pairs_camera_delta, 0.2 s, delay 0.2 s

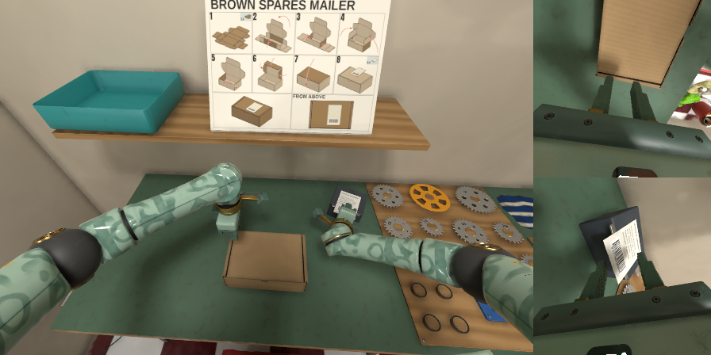R 279 125 784, 41 -23 88, 22 -91 -34, 46. L -90 155 646, 2 70 71, -8 71 -70, 28. Base. Head -6 45. Camera 736, 0 -70 -71

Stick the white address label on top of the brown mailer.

R: position x=+0 y=+0 z=+0 rotation rx=+0.0 ry=-0.1 rz=-0.1 grip=-46 | L: position x=+0 y=+0 z=+0 | base forward=+0 left=+0 turn_left=+0.0
